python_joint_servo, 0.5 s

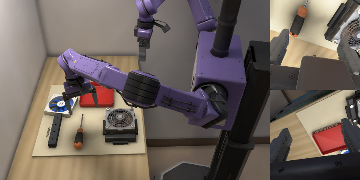R joints 150 33 65 116 -10 -100 99, 351 -76 267, 0 0 -100, 0 100 0, 94. L joints 129 29 45 83 -18 -100 6, 541 206 155, -14 4 -99, -85 -51 10, 94. Torso joints 712. Camera 184 993 948, 14 -76 -64, -98 -20 2
right.servo_j([2.621, 0.571, 1.137, 2.022, -0.177, -1.738, 1.728])
right.gripper.move(0.094)
left.servo_j([2.259, 0.502, 0.789, 1.441, -0.321, -1.747, 0.102])
left.gripper.move(0.094)
torso.move(0.712)

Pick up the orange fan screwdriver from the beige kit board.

right.servo_j([2.622, 0.571, 1.136, 2.021, -0.176, -1.741, 1.728])
left.servo_j([2.066, 0.682, 1.089, 1.487, -0.636, -1.765, -0.081])
